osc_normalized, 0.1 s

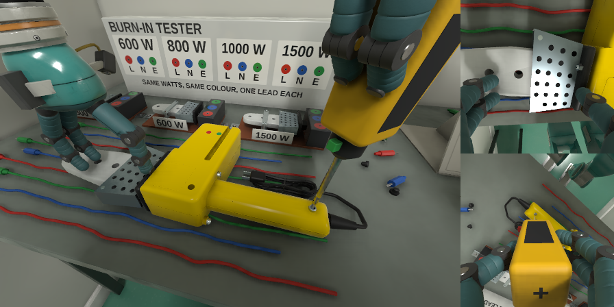R 336 -53 221, 0 4 -100, -66 75 3, 35, tips 0 -26 144, 12 27 146, -12 26 147. L 338 233 71, 1 -9 -100, -2 -100 9, 90, tips 0 55 146, 12 -53 147, -12 -52 147. Base. Head 14 40. Camera 190 20 247, 75 18 -64, 23 -97 0

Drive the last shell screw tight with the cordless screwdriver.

[0.001, -0.003, -0.011, 0.000, 0.000, 0.000, 0.69, 0.000, 0.000, 0.000, 0.000, 0.000, 0.000, 0.000, 0.000, 0.000, 0.000, 0.000, 0.000, 0.000, 0.000, 0.000, -0.19, 0.000, 0.000, 0.000, 0.000, 0.000, 0.000, 0.000, 0.000, 0.000, 0.000, 0.000, 0.000, 0.000, 0.000]
